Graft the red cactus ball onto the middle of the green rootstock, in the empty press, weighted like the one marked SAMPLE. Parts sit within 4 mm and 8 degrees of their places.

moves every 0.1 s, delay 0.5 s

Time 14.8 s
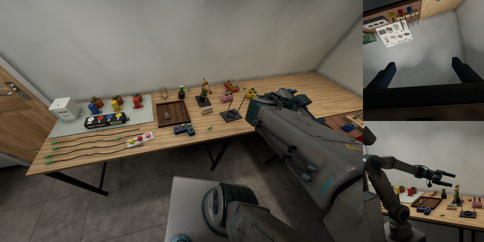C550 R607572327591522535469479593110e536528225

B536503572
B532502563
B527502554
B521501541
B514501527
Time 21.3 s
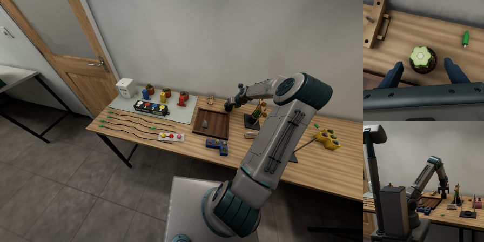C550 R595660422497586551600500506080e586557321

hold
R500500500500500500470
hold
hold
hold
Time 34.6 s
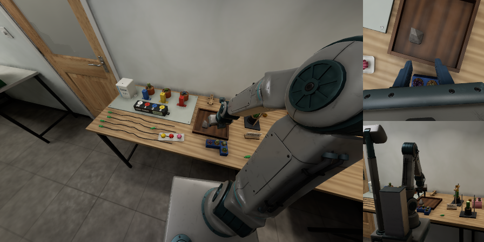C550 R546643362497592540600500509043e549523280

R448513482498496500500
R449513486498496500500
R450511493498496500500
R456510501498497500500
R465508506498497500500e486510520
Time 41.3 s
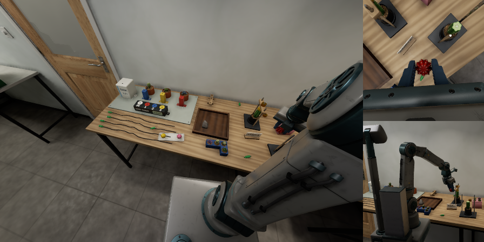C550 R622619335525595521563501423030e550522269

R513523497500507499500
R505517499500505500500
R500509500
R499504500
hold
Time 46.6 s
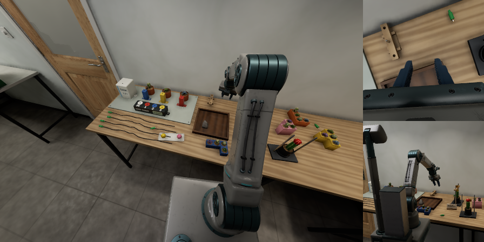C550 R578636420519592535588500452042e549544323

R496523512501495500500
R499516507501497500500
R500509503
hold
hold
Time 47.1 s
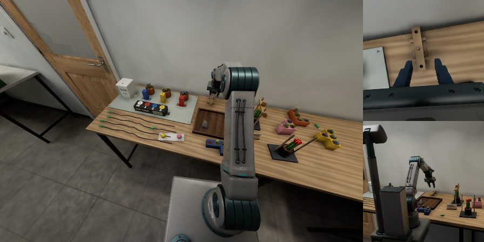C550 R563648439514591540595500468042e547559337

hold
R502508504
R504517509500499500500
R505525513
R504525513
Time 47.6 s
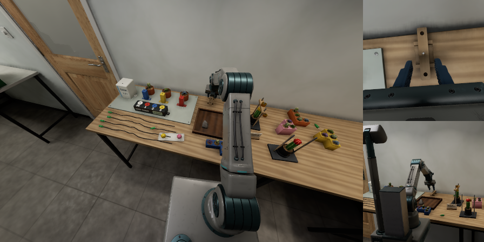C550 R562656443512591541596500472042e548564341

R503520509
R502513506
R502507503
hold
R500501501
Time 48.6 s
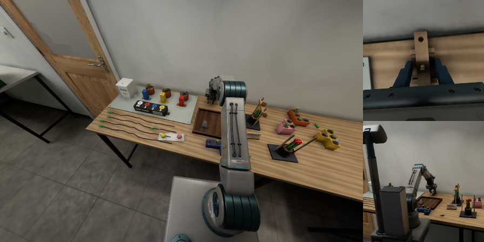C550 R564669449511591541596500473042e549576347

R500500500500500500495
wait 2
R500489500
R500477499
R500461497500501500500
R502454492500503500500
R504451483500506500500
R507454472500509500500
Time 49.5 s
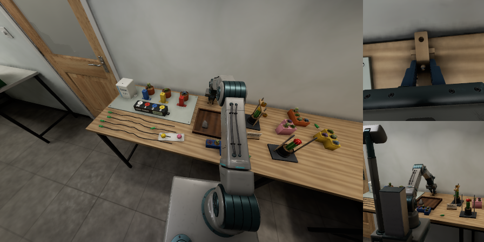C550 R564668450511591541596500473023e549577347

R510462462499512500500
R511470454499514500500
R513479449499516500500
R513483447499516500500
R515488446499516499500
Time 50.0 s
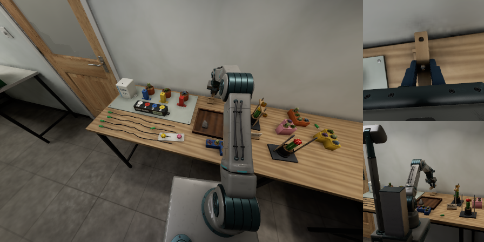C550 R565647445514590541595500467023e548565341

R516490445499516499500
R518491445500517500500
R521490447500517500500
R525490449499516500500
R528490450499516500500
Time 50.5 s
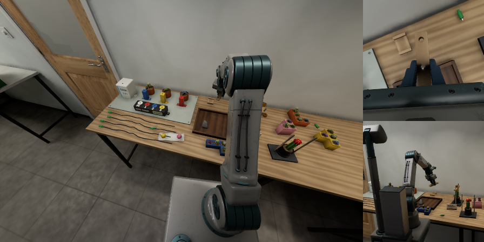C550 R571634420523591535583500444023e543545323

R532490452499517500500
R534490455499516500500
R538490458500516500500
R541489461500516500500
R544489465499516499500
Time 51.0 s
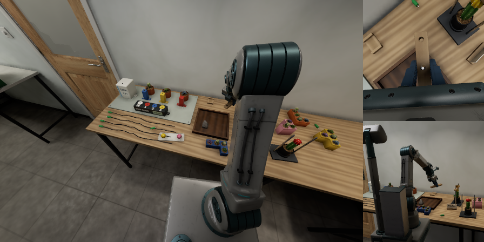C550 R582629393533591527564500423023e539533306

R546490469499516499500
R549490473500517500500
R551490475500516500500
R552491478500516500500
R552492479500516500500
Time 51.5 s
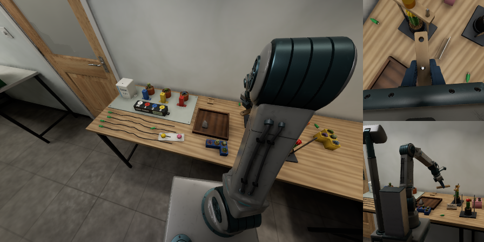C550 R601624370539591517539500408023e542527294

R550493479500516500500
R548494479500515499500
R542497482500513499500
R535501486500510500500
R524505490500508500500
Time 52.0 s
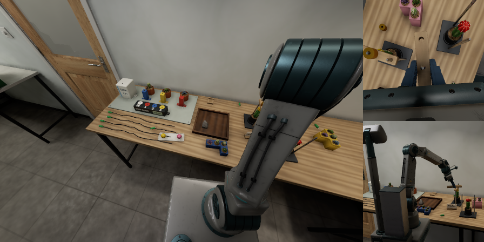C550 R627619357542591504510500401023e548528295

R514507493500505499500
R506504497500503499500
hold
R500500500
hold
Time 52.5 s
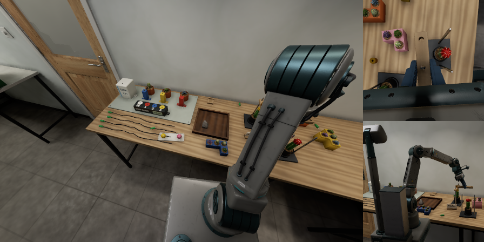C550 R649618347541591494487500401023e557532303

R499500499
R501501491500499500500
R502502482
R502503474500499500500
R502504472500499500500
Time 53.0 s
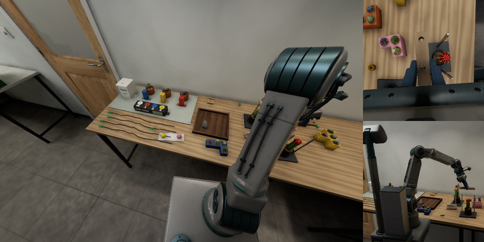C550 R651619346542591493483500401023e558534305

R502505475500499500500
R502506480500499500500
R501507488
R500509494
R500510498
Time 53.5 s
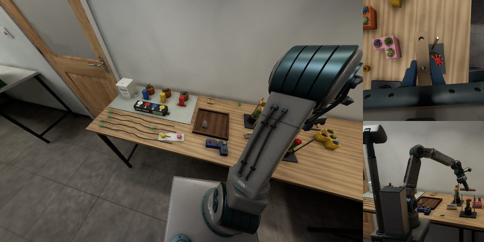C550 R652620338542591493484500401023e558532302

R500511499
R500511500
R500512500
R500513500
R500514500
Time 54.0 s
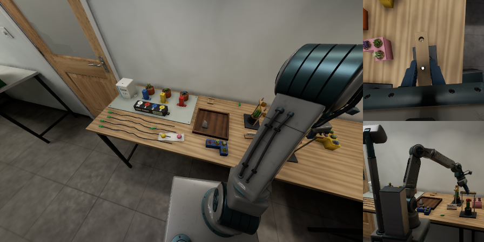C550 R653624331542591494485500401023e559530298

R499513500
R499511500
R500506500
hold
hold
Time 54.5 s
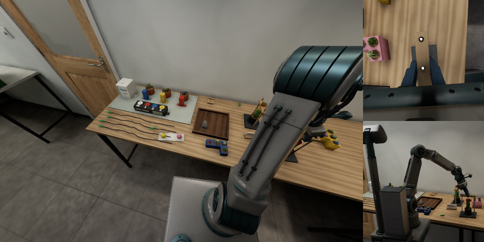C550 R653631331542591494485500401023e560532301

hold
R500500500500500500513
hold
hold
hold
hold
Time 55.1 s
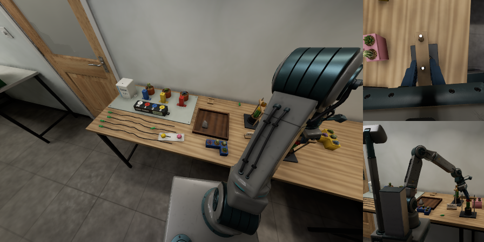C550 R653634331542591494486500401023e561533303

hold
R500489500
R500477500500499500500
R500462502500498500500
R501454508500495500512
R502459520500489500500
R503471532500484500500
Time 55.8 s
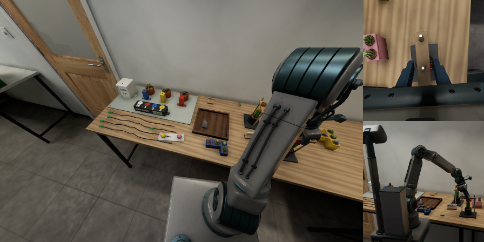C550 R653634331542591494485500401036e561533303

R504489540500482500500
R504502542500481500500
R504512541500480500500
R504516540501480500500
R503519539501480500500
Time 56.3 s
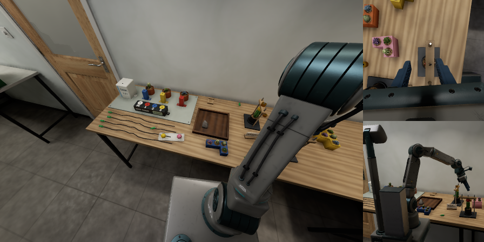C550 R653615336543591499497500400048e558529295

R503521538501481500500
R502521537500481500500
R502521537500480500500
R502521537501480500500
R503522536501481500500
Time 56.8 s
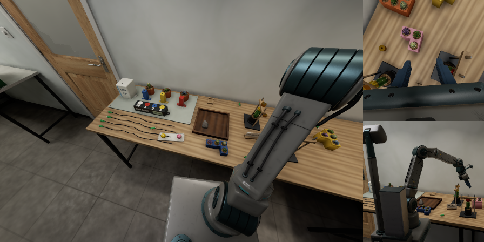C550 R655618357540591513531500405048e564533301

R502524535500481500500
R502526534500480500500
R502528532501480500500
R502529530501481500500
R501531527501481500500
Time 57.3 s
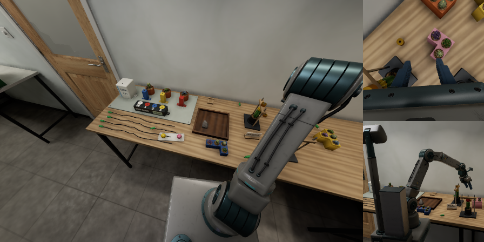C550 R656629377533591526562500422048e575540308

R501531523500482500500
R502529517500484500500
R501524512501487500500
R500519507501491500500
R499513504500494500500
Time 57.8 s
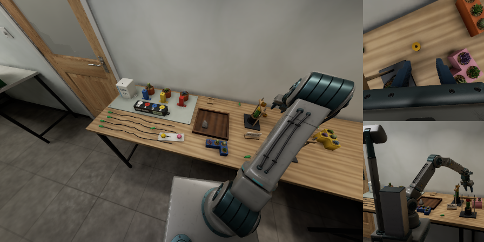C550 R657643394522591536585500448048e588552314

R500507502500496500500
hold
hold
hold
R501509505
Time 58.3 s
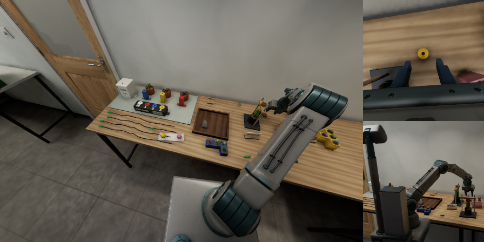C550 R658656401513591540595500469048e599564317

R503518511
R504526514
R504526513
R503521509
R502514507
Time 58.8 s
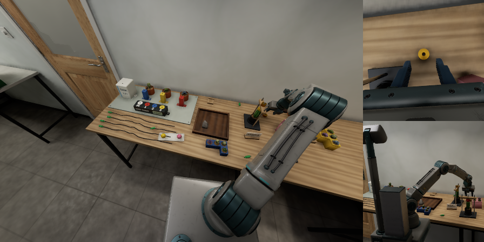C550 R658658401512591541596500472048e600566317

R501508504
hold
R500501500
R500500500500500500474
hold
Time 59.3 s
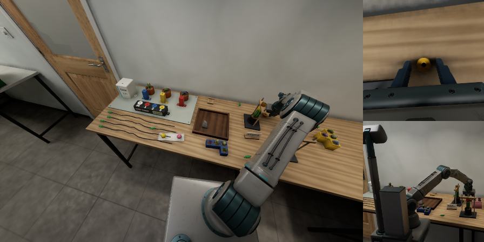C550 R660669407512591540596500472048e603576322

hold
hold
hold
hold
R500489500
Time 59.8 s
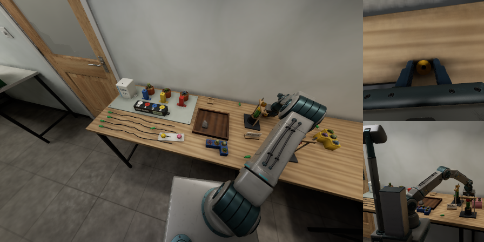C550 R660671408512591541596500472027e603578323

R499476499
R498461494500502500500
R497453486500504500500
R496451474500507500500
R495455464499510500500
R494460458499512500500
R493464456500513500500
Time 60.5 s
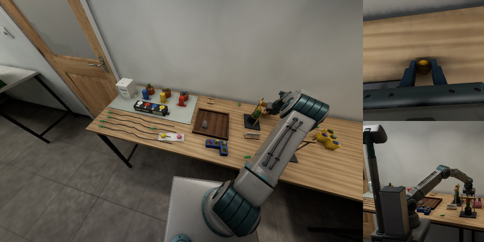C550 R660665408512591541596500471027e602576323

R493466453500513500500
R492467451499513500500
R492469450499513500500
R492472450499513500500
R492474448500513500500
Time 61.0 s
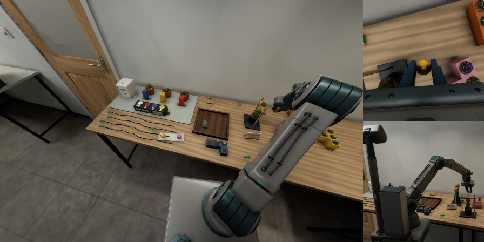C550 R657642391519591538590500456027e593554312

R491477447500513501500
R491481446499513501500
R492485448499512500500
R492490454499510500500
R493494460499509500500
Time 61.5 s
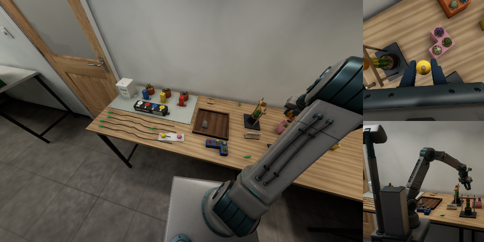C550 R653626366527590533577499437027e578536297

R496498471500507500500
R497500480500505500500
R499500489
hold
hold
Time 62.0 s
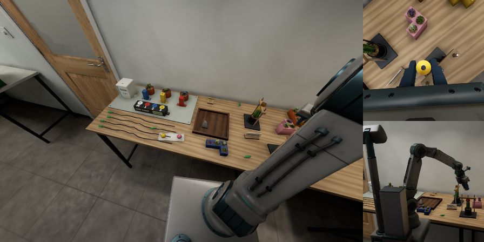C550 R649618340533591526563500422027e565526282

hold
R507503499
R514507498
R514510498
R508511499
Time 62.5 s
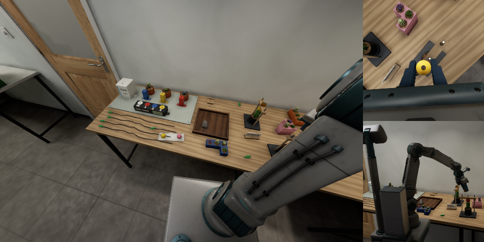C550 R648618332535591524558500418027e561524277

R503510499
R501511499
R500511500
R500511500
R500512500
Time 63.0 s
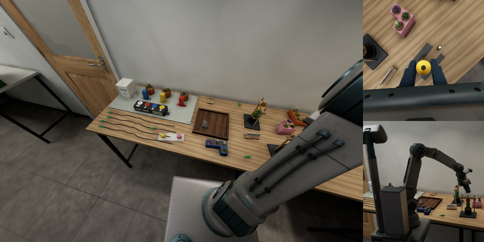C550 R652621332534591524558500418027e564526279

R500512500
hold
R499502500
hold
hold
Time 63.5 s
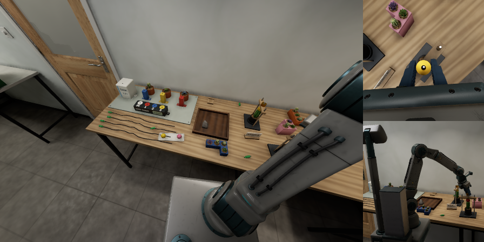C550 R653626332535591524558500418027e567527281

R500500500500500500513
hold
hold
hold
R500498500
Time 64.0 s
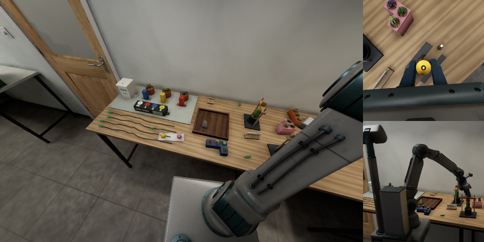C550 R653629332535591524558500418027e568527282

R500490500
R499480500
R496469497
R491462493
R482463487
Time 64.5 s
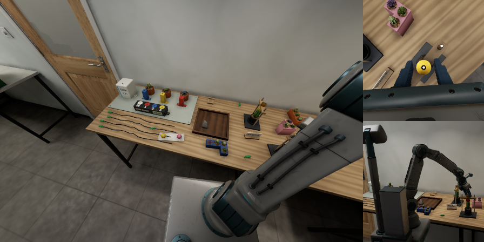C550 R653629332535591524558500418040e568527282

R475469483
R475476482
R479481485
R485487489
R490491493
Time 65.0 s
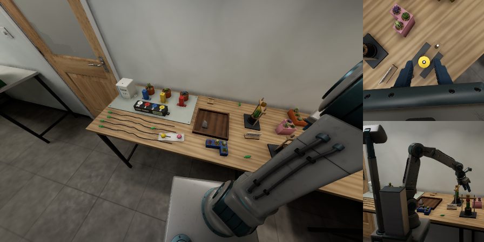C550 R650615330535591524558500418040e562525277

R495496496
hold
R500500500
hold
hold
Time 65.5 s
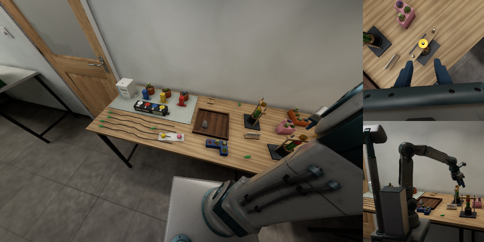C550 R639605322535591524558500418040e549522265

hold
hold
hold
hold
hold
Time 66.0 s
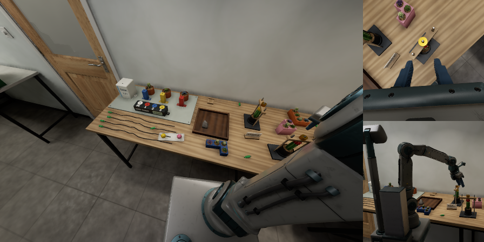C550 R638604322535591524558500418040e548522263

hold
hold
hold
hold
hold
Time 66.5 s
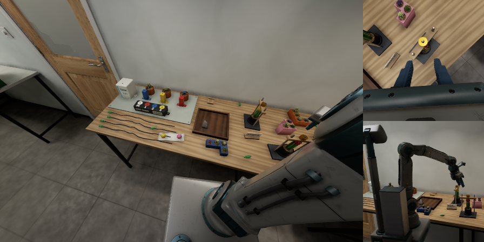C550 R638604322535591524558500418040e548522263

done
